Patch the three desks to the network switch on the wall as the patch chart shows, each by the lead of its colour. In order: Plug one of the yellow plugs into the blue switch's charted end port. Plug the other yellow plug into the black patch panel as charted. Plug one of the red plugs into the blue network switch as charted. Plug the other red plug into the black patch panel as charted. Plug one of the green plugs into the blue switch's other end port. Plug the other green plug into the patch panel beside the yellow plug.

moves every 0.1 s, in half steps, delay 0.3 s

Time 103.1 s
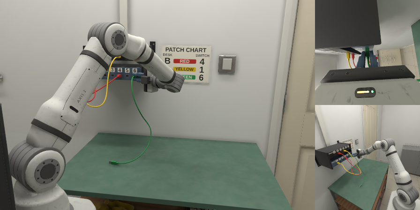C515 R473547556425501566501600500012e464504456

hold
R500500514500504503500
R501500507500502503500
R500500503500500500500
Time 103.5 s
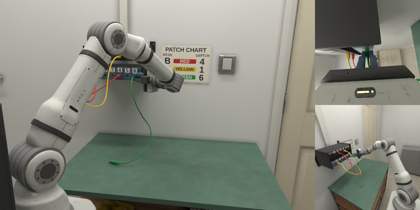C515 R473547556425501566501600500012e463504456

R499500499500500500500
hold
R499500496
hold
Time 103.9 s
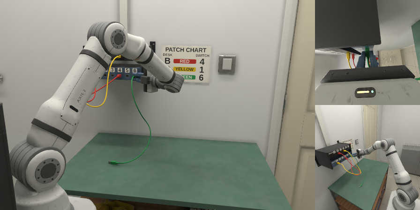C515 R473547556425500566501600500012e463504455

hold
R499500499
R500500500500500500514
hold
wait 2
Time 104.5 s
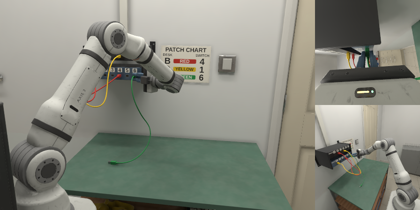C515 R473547556425500566500600500012e463504455

hold
R507498493
R519498482
R531500463500498497500
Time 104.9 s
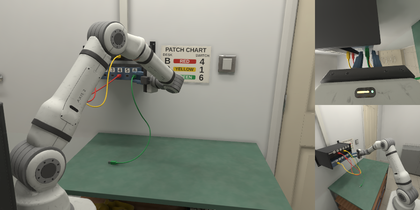C515 R473547556425500566500600500026e463504455

R536506447502498493500
R538518432503496483500
R531528425507492475500
R521536434510488466500
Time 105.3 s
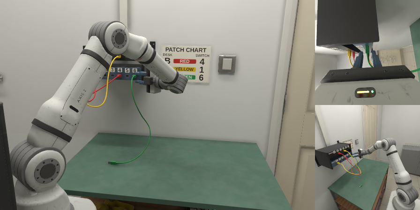C515 R478547550425501566502600501026e465503452

R509540448510486464500
R498544460508484462500
R493546463510484464507
R490550466510482464500
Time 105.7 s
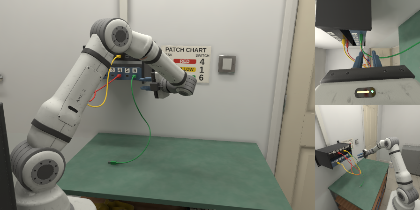C515 R483554537422514561523597507026e467502447

R486554467510482464500
R478558468510482464500
R471562469510482466500
R464568473508480465500
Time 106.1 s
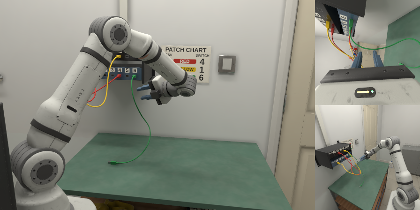C515 R482563531421528554543589516033e467501446

R462572480508480465500
R459570486510482464500
R461568487510484464500
R462564492508482465500
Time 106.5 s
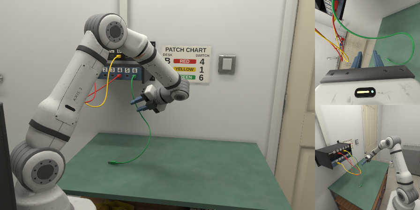C515 R476576525423544546560574529033e464499445

R465562495508482465500
R468560495508480465500
R469558493508480465500
R472556493510480466500
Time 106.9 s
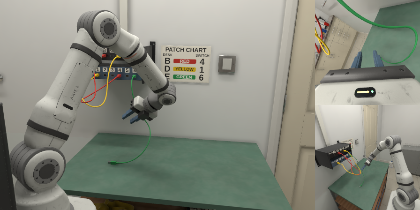C515 R467592523432561540573553543033e458497446

R473554495510480466500
R475552493510478466500
R478552494508478468500
R480552494508478468500
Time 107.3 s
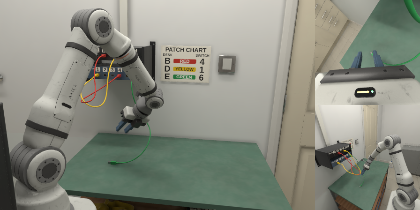C515 R462602522441572536576534555033e454496447

R482552492508478471500
R483550494507480475500
R486550494505484479500
R490546498503490483500
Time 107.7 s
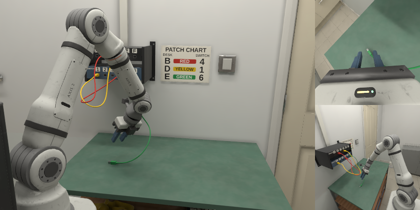C515 R457614520455583533571511570033e450495450

R492540497502494490500
R496524498
hold
R500500500
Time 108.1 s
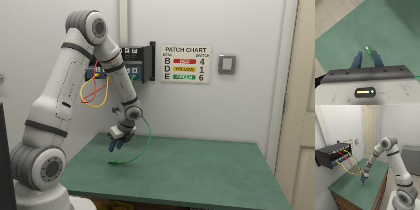C515 R454624520463587531565501576033e449497454

hold
R500502500
R501520504
R503540506
R501552510
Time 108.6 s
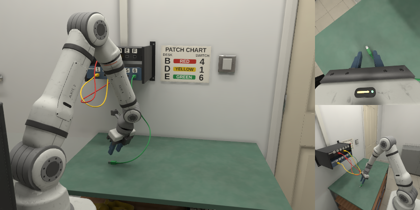C515 R454625520463587531565500576033e449498454

R498550507501500501500
R498538504
R499526501
R499512501
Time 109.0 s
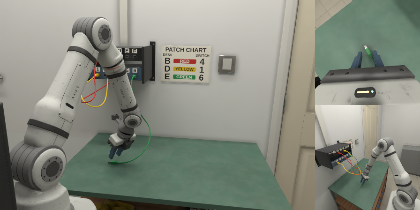C515 R454633521463587531565501576033e453503461

hold
hold
R500504500
R499508501
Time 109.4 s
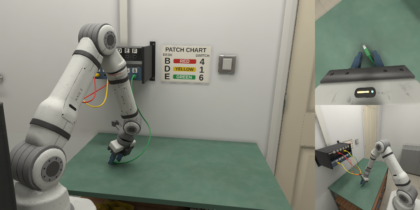C515 R454638522462587532565501576033e454505464

R497510503
R499510501
hold
R500502500
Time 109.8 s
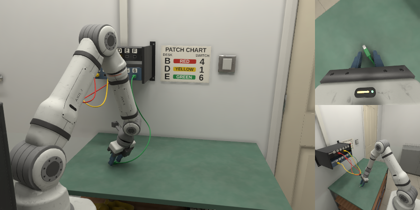C515 R454639522462587532565501576033e454506465

hold
R500502500500500500467
hold
hold
hold
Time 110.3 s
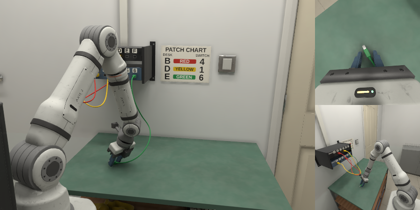C515 R454640522462587532565500576032e455506465

hold
hold
hold
hold
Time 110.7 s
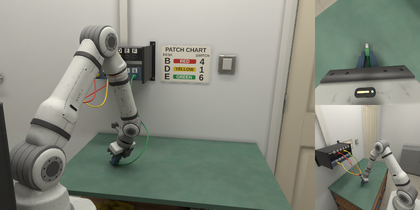C515 R454640522462587532565500576012e455506465

hold
hold
hold
hold
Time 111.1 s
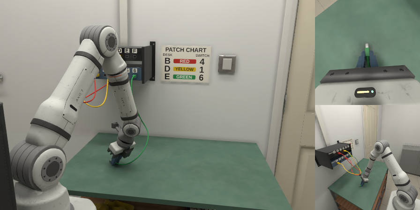C515 R454640522462587532565500576012e455506465

hold
hold
hold
hold
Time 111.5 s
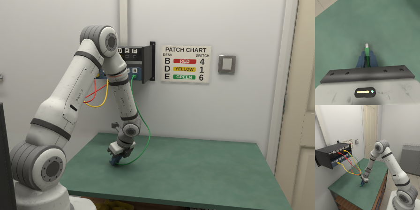C515 R454640522462587532565500576012e455506465

hold
R499480501500500503500
R497456503500504506500
R501430504500510514500
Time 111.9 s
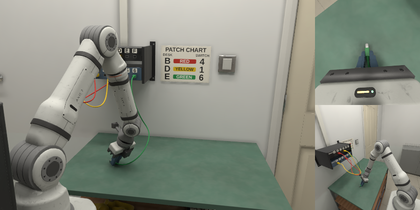C515 R454640522462587532565500576012e455506465

R500416503499516523500
R503412503496518528500
R503416500495520532500
R506422500493522534500
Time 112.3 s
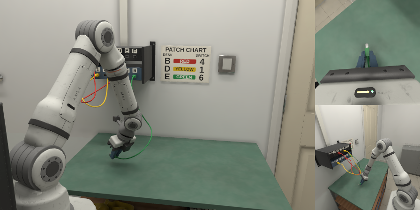C515 R454628523457583534570506572012e453501458

R507424499493522534500
R509424497492520532500
R509424495493518534500
R511422495492518535500
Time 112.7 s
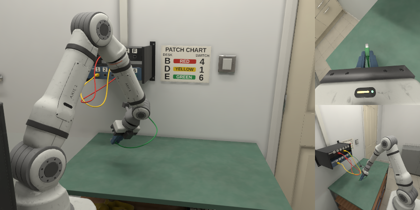C515 R455611523445574538576526560012e453497451

R513422493492518535500
R516420493493518534500
R517418495493518534500
R520416495495518535500
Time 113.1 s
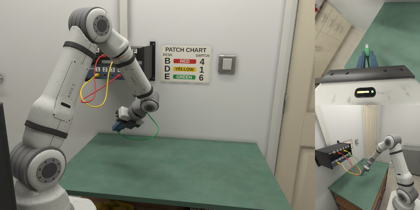C515 R457595521434562542574547548012e453495445

R523414495495518535500
R524412497495518535500
R524412499495518535500
R522412506495518535500
